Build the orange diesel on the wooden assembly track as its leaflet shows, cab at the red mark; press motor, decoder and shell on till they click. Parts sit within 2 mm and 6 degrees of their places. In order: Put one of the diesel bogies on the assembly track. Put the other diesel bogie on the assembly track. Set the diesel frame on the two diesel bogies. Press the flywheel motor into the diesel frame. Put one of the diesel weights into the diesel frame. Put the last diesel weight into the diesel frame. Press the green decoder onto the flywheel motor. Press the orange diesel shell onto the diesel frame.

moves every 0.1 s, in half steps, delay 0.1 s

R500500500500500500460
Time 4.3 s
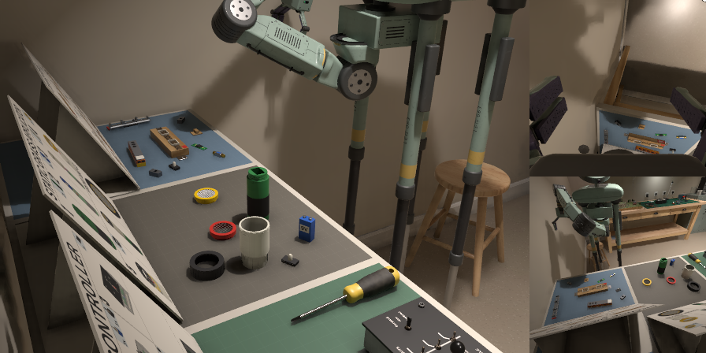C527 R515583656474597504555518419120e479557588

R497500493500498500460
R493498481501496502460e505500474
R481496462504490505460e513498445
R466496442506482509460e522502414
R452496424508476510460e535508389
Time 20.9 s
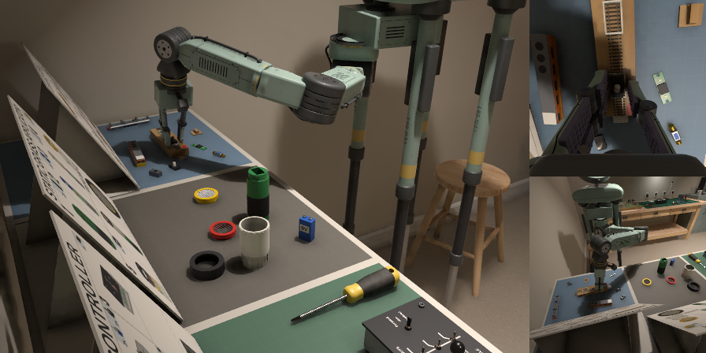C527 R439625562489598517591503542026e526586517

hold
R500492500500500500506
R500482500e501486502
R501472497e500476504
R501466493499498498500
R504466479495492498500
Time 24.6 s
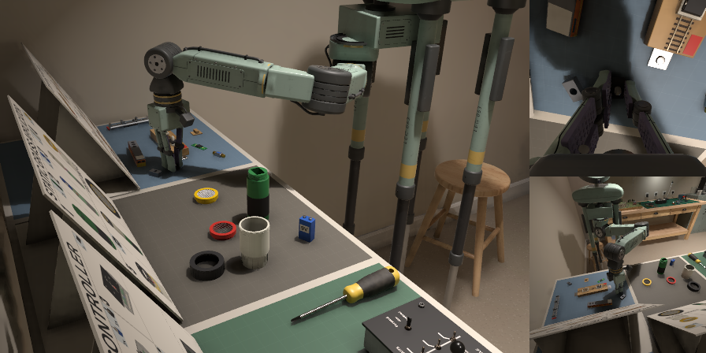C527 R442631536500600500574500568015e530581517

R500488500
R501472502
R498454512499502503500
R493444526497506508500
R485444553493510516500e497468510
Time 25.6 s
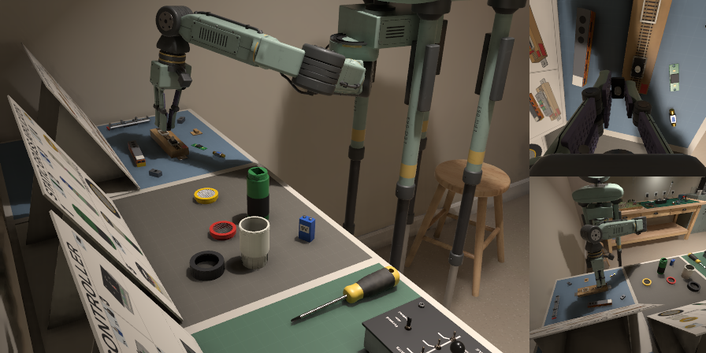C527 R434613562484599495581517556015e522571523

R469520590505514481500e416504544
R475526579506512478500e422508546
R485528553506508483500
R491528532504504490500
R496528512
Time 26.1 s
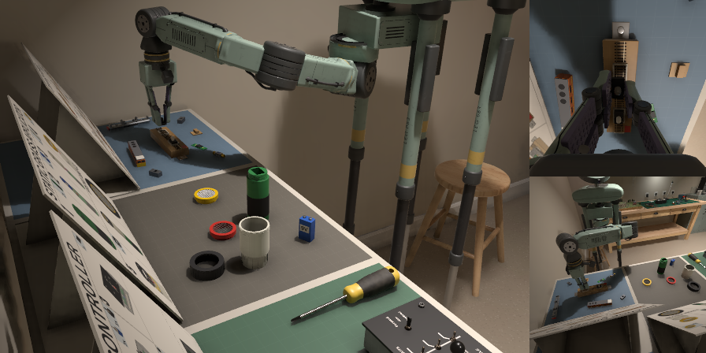C527 R429620579500600500588500548015e505573533

R500526504
R500518500
hold
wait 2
R502500499
R502502499
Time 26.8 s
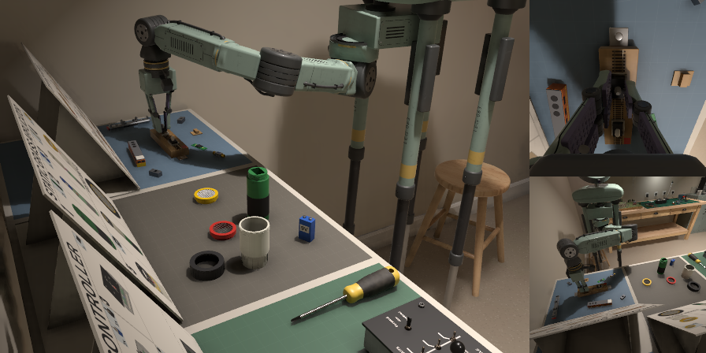C527 R428624580500600500588500548015e505575532

R500506500
R500508500
R500508500
R500506500
hold
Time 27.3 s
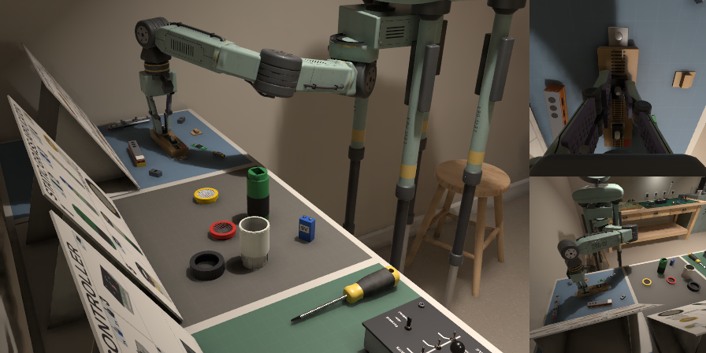C527 R429625580500600500588500548015e505576532

hold
R500502500500500500514
R500502500500500500511
hold
hold
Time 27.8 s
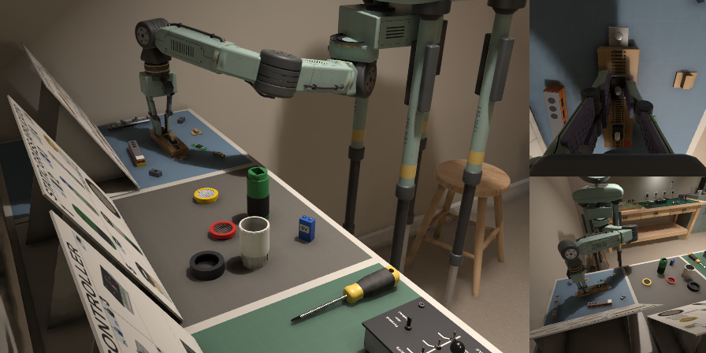C527 R429625580500600500588500548025e504576532

R500498500500500500511
R500488500
R501474502
R499456503501502504500e504474505
R497444503500504506500
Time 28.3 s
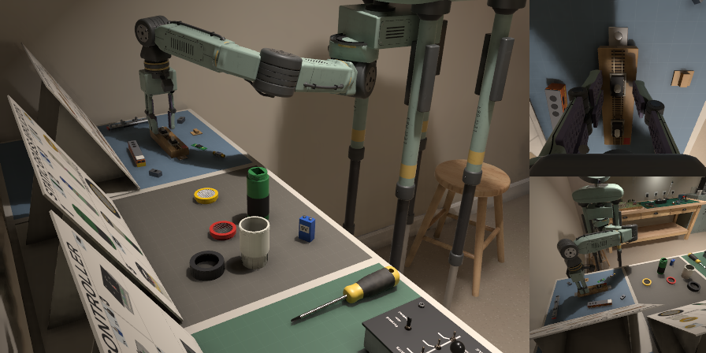C527 R429622580500600500588500548038e505574532

R496444506500508515500
R496454510496512523500
R494464513496516527500
R493470516495518530500
R491478516495518530500e525490488
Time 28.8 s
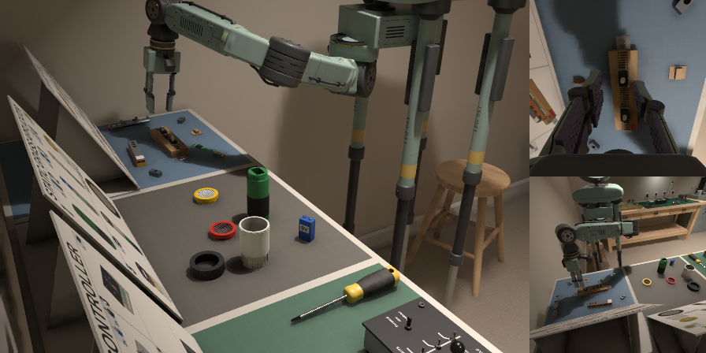C527 R427609582481598499591518538038e510570530

R491480516493518531500
R491482516492518529500
R491484516490520528500
R491486516489520526500
R490486517486522525500
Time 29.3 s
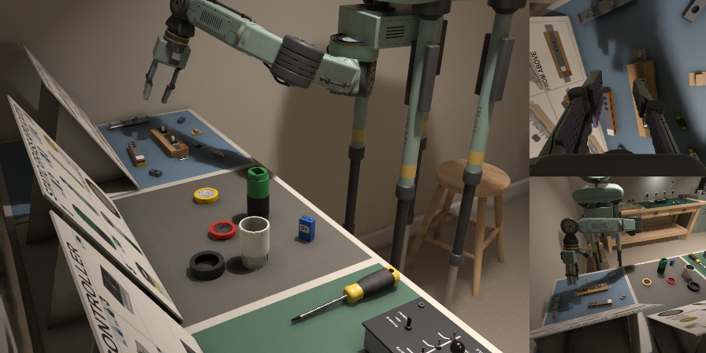C527 R425604587455589497587545520038e516569527

R490488517485524521500
R488490518483528516500e506496498
R488492518483528511500e501492502
R488494518481528507500
R487494516481530506500
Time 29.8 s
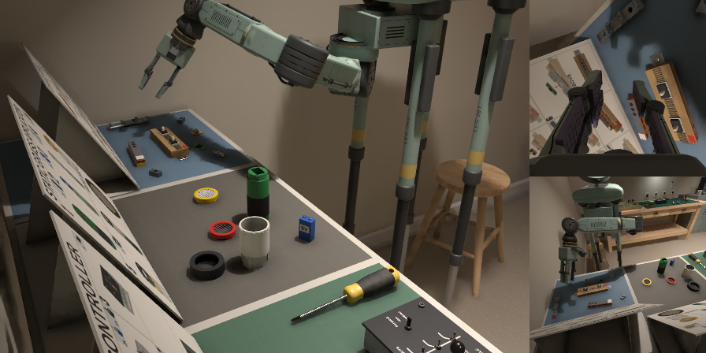C527 R422601592441581497580559491038e516568527

R485496517481530501500
R484498515480530497500
R487500516479528496500
R486500514481528495500
R485502517482528492500
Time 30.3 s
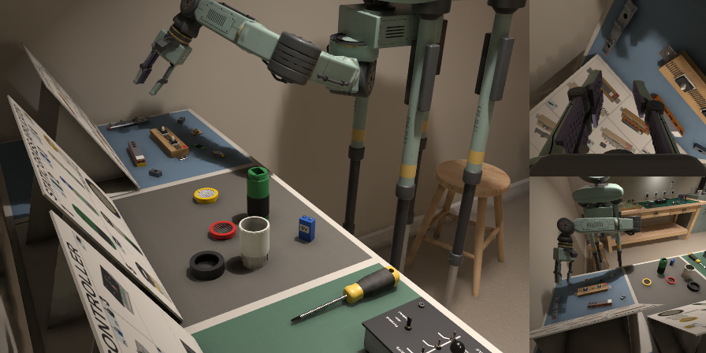C527 R418601596441581498574553459038e512567530

R481506518481528490500e468504522
R480510521480528488500e457516526
R478514522480526487500e454512531
R477518522481524484500
R473524524481522480500
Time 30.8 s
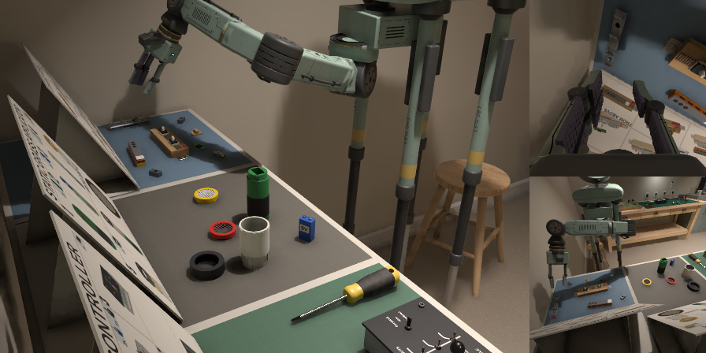C527 R413603601450587497565535433038e501569538

R469530525481520475500
R470536527481518473500
R469540525483516473500
R470548521486514475500
R473554513488512481500
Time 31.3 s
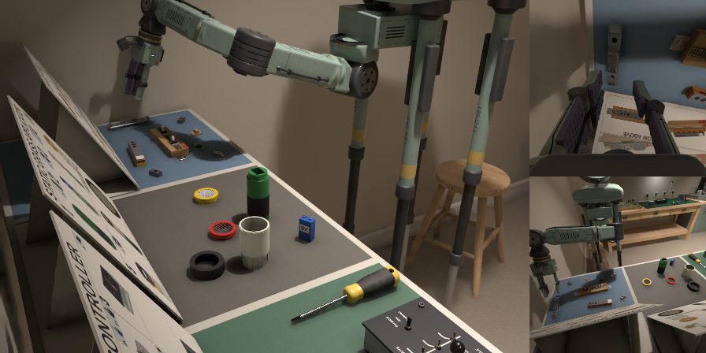C527 R404612608472595489557508418038e485570555

R481544506494508490500e477514529
R488530503
R496514500500500500500
hold
hold
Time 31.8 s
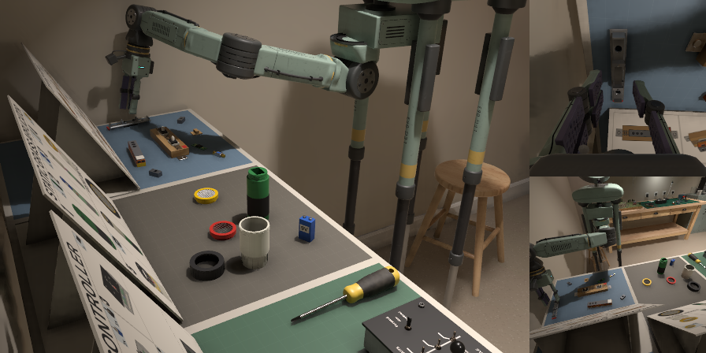C527 R401621609478597486553500415038e482573559

hold
R499510496
R496520495
R493530494
R491534495
R492530497
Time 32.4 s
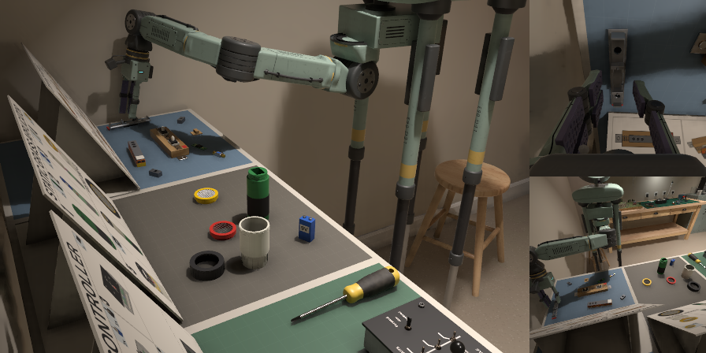C527 R400626608478597486553500415038e482576558

R495520498
R497508499
R500504500
hold
hold
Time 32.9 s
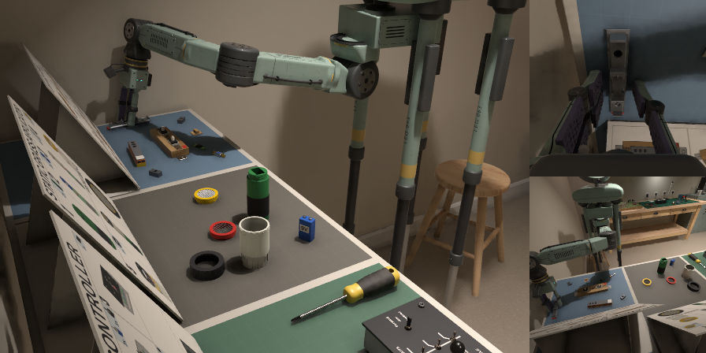C527 R399630608478597486553500415038e481578558

R500500500500500500462
hold
hold
hold
hold
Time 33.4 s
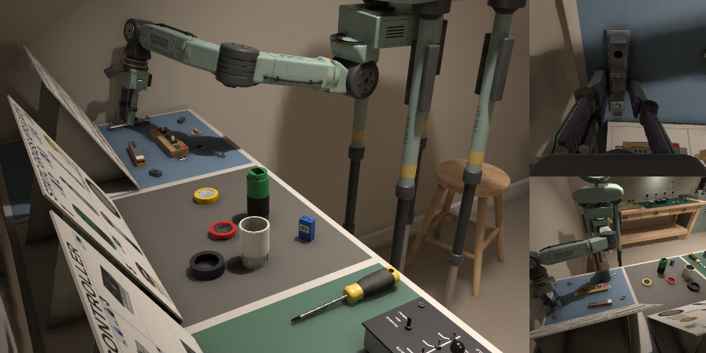C527 R399630607478597486553500415021e481578558

hold
hold
hold
hold
hold
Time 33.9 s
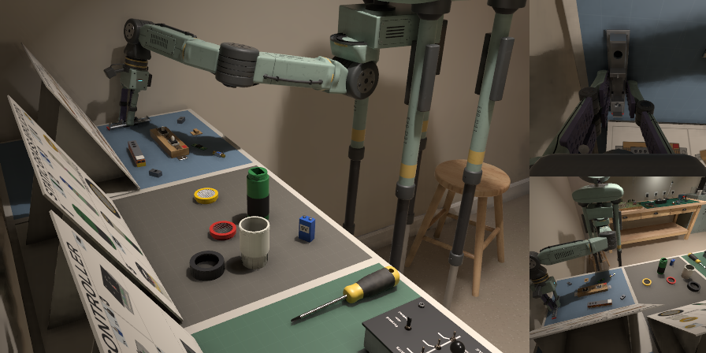C527 R399630608478597486553500415020e481578558

R503488501
R507474501e503480503
R515452500501498504500e514470492
R525436497504492509500e523468478
R532432489509486516500e539468457
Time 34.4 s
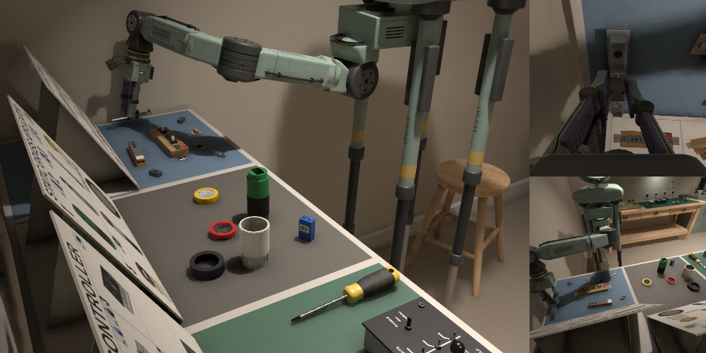C527 R402621608475596487555503417020e484573556

R537440479512482523500e552472441
R538450472515480526500e558482434
R538458472517480526500e560490435
R538464470519478525500e562496439
R535470469518478523500e560500446
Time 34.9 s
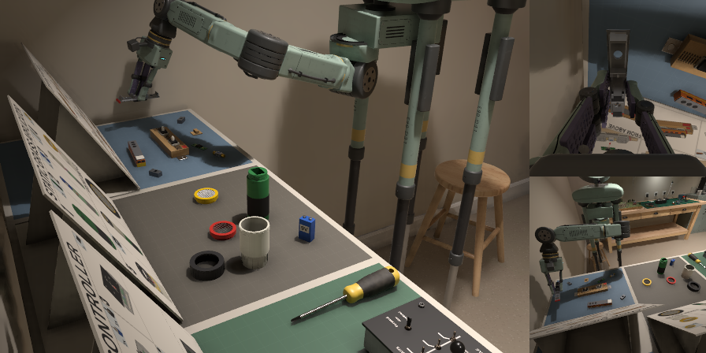C527 R412607601454589493566529430020e500568539

R532472468519478520500
R531476470521476515500
R530480468520472513500
R529484469519472510500
R527488470520472507500
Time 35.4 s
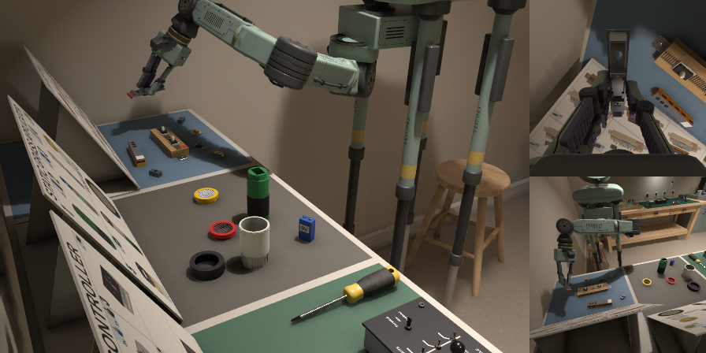C527 R421601592442581496574550454020e514570528

R525492471520470503500e532504478
R521496472520470501500e526500485
R519498473517470500500e523500488
R518502475516470498500e518502491
R516502476516470496500
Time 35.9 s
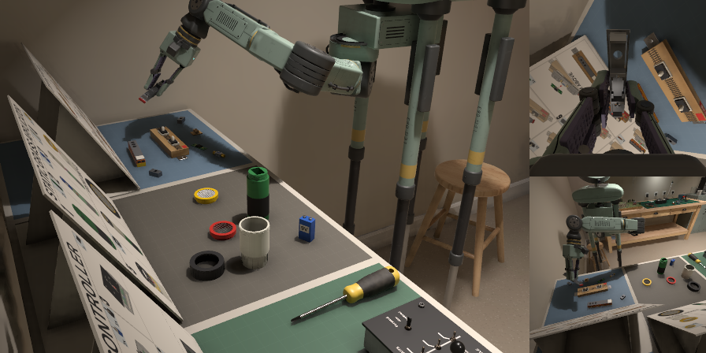C527 R427600585442581494581557486020e521572523

R516502476515470494500
R514504477514470492500
R514506475513470490500
R513508478510472487500
R513510478507472484500
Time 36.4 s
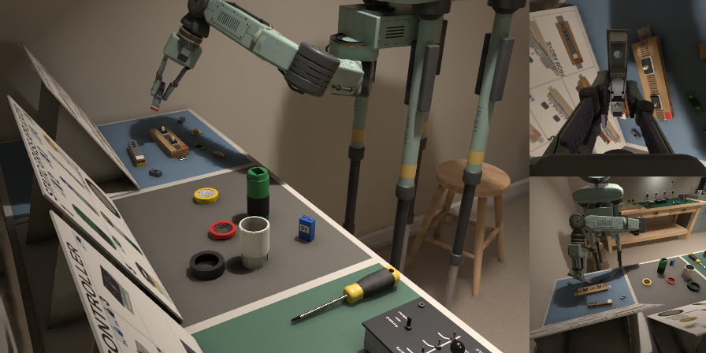C527 R431601578451587490585550517020e522571523

R512512480506472483500e492480512
R510512483504474479500
R509514484501478476500
R503516486499482470500
R502518488496486469500
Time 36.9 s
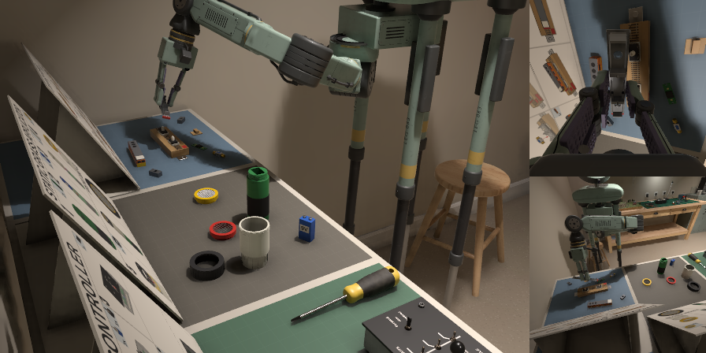C527 R433605574474595484588530538020e517567527

R501518491496488467500
R501520491496488467500
R501524493494490468500
R501530493493490473500e460502529
R500536496494492479500e470506521
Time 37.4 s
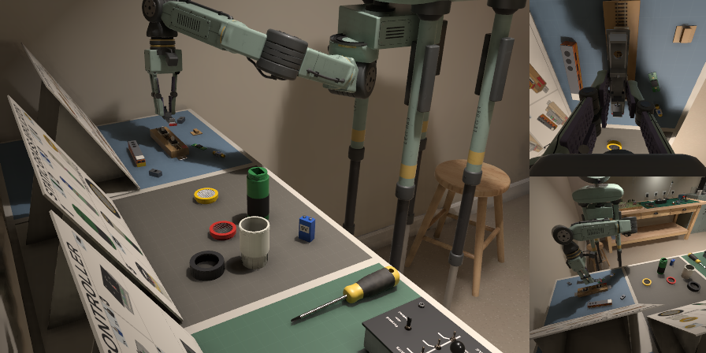C527 R433612571505598478588506546020e505567535

R500538496497496486500e478514511
R499536498499498492500e488518503
R500528500e496510500
R501516502
hold
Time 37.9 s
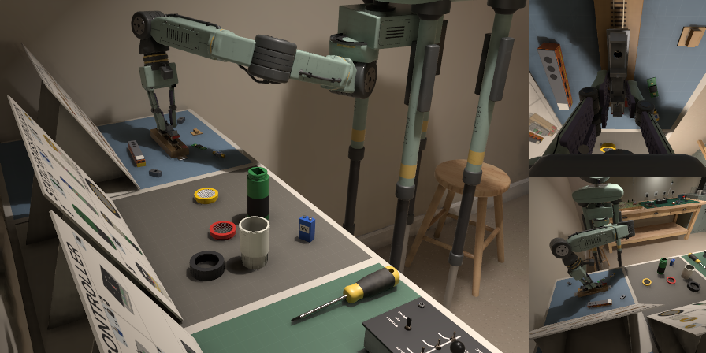C527 R434620571512597477587500548020e502569537

hold
hold
R500502500
R499504498
R499506498
R500506500
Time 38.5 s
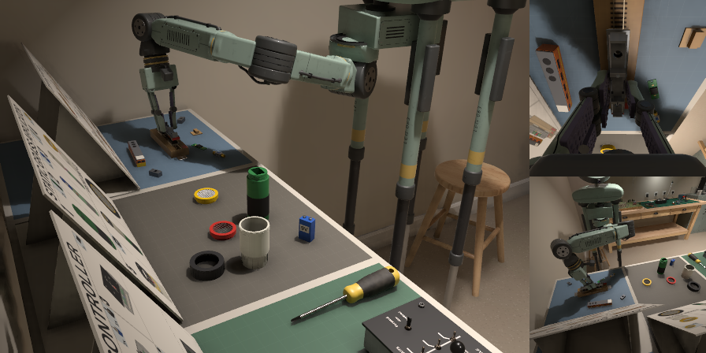C527 R433621571512597477587500548020e502570536

R501510502
R500512500
R500512500
R500510500
R500506500
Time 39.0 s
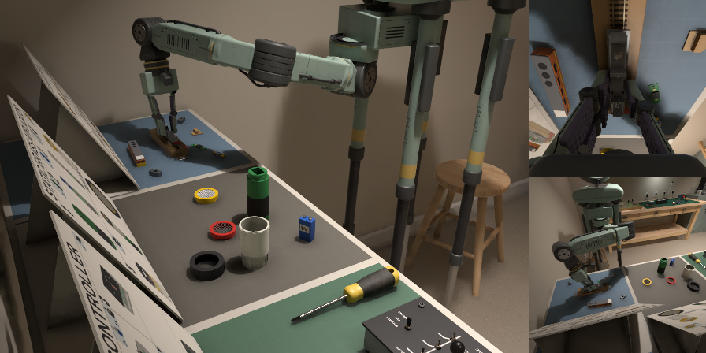C527 R434624571512597477588500548020e502572536

hold
hold
R500500500500500500514
R500500500500500500511
hold
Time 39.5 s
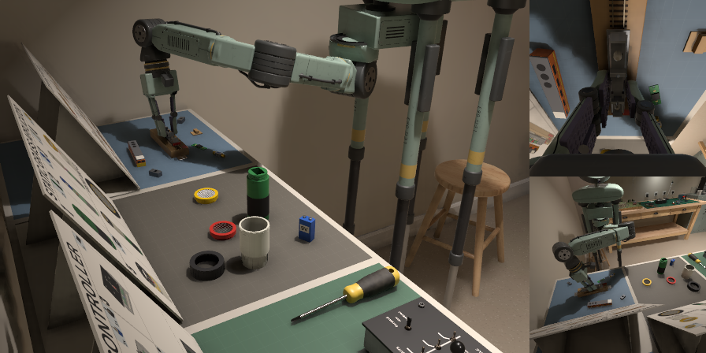C527 R434624571512597477588500548025e502572536

hold
hold
hold
R500494500500500500497
R500484500
R500470500
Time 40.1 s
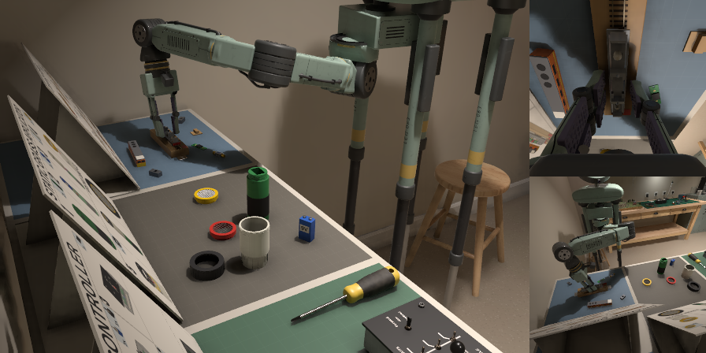C527 R434623571512597477587500548028e502571536

R502456499501500502500
R511452496500498506500e521474494
R523456488500496515500e545472478
R533460480501496525500e567474462
R539466478504496531500
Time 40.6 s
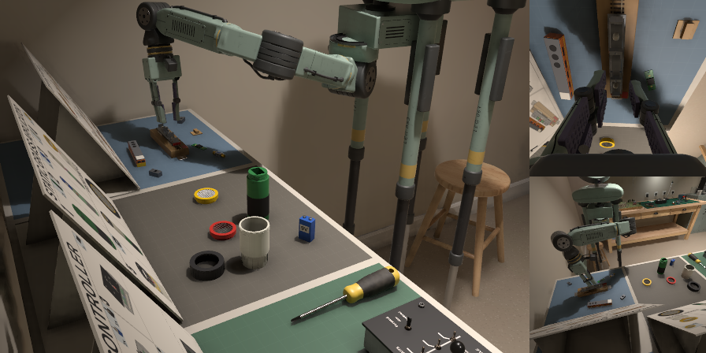C527 R437612569504597477586508550028e511565532

R542472477503494533500
R544476476503492533500
R544478476504492533500
R546480475506494532500
R548482474511492532500
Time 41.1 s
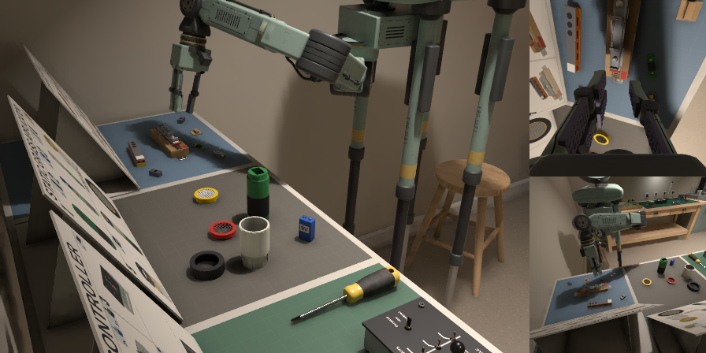C527 R449605563474594480577533555028e536567519

R549486476516488528500
R547496477521486520500e588546473
R543506478528486510500e574550481
R538518481532488498500
R537528479533492491500
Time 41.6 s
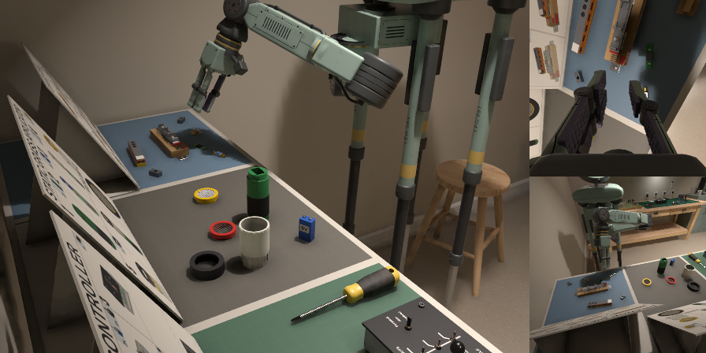C527 R461603557458590493562535570028e558580513

R534536478533494487500
R532542478530494484500
R526550483527496481500
R515554490520498486500e508540499
R505550496513498490500e506528500
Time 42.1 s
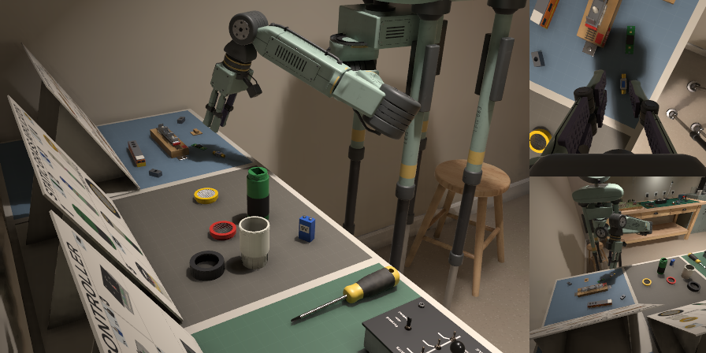C527 R469614552470594517561506579028e565595511

R498536501
R497522503501500497500
hold
R500502500500500500500
hold
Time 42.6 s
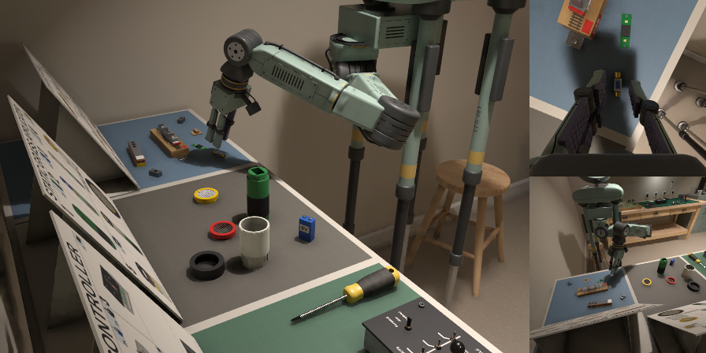C527 R469621552473594521561500579028e565598511

hold
R498510501
R495520504
R491528506
R490532508
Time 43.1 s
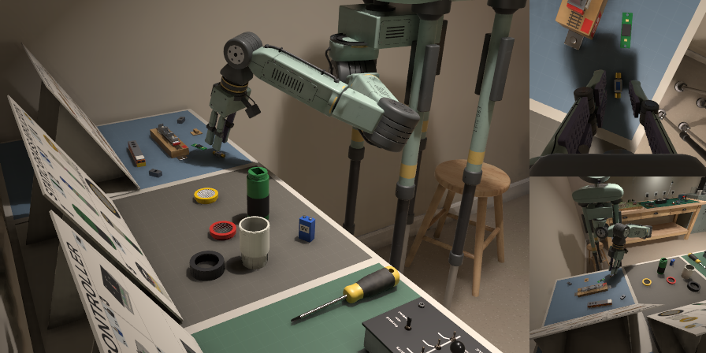C527 R469624552473594521561500579028e564600511

R492528507
R495520504
R498510501
R500504500
hold
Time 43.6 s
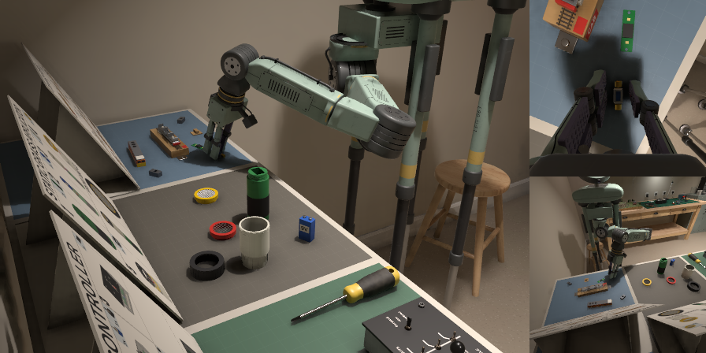C527 R467630554473594521561500579028e564603511

R500500500500502500472
hold
R500500500500500500500
hold
hold
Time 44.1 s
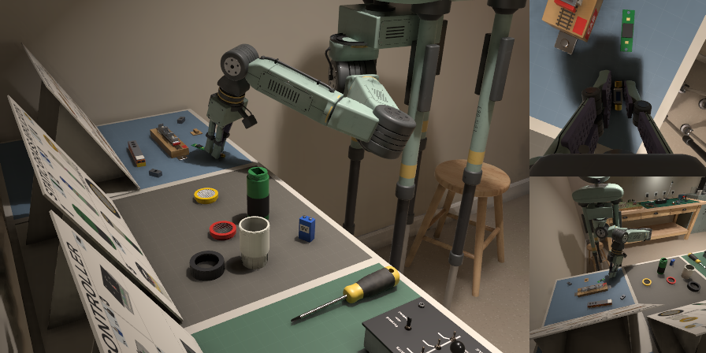C527 R467630554473594521561500579012e564603511

hold
hold
hold
hold
hold
R504488499
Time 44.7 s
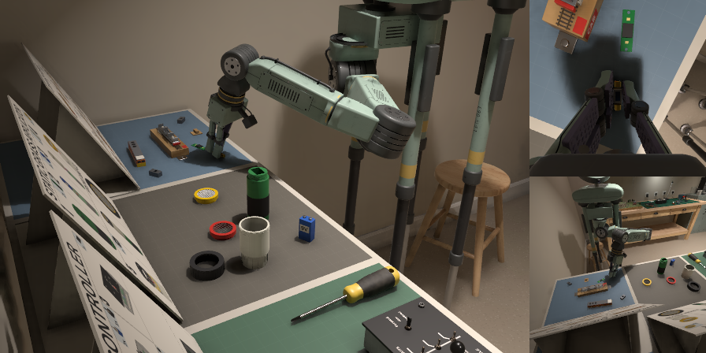C527 R467630554473594521561500579011e564603511

R507474495e506478500
R504454494498502501500
R497438499494506502500
R477430513489512504500
R454432529483520507500
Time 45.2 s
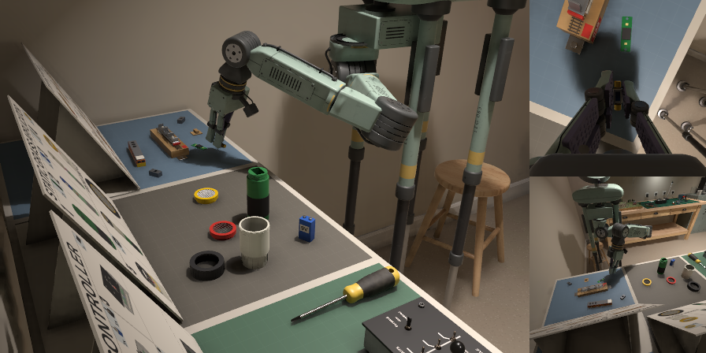C527 R467618553472594519564504577011e560594511

R436442540481524507500e419438509
R428452546485526506500e407446516
R422470548496528500500e404466519
R421490545509526494500
R416508542516524491500
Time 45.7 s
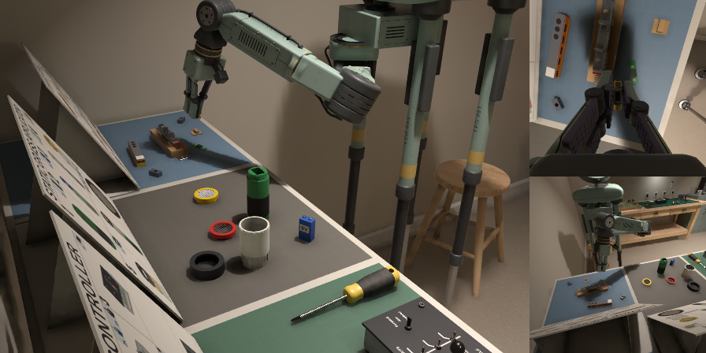C527 R449606564474595516580512559011e535583515

R419522539516520491500
R440538528513514495500
R465548516507508497500e471526509
R485544506504504500500
R496530501
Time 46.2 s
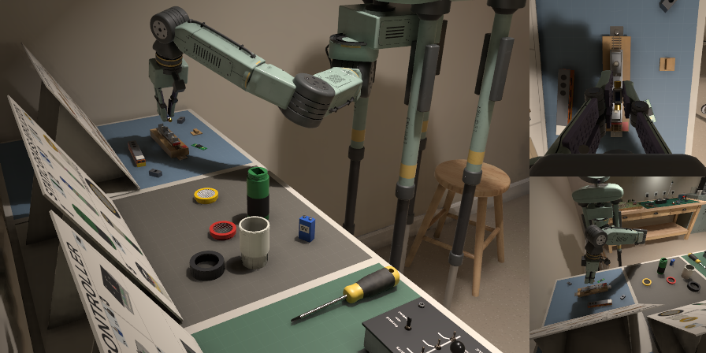C527 R433614572484594530588500548011e520589520

R500516500500500500500
hold
R500500500
hold
hold
R502502499
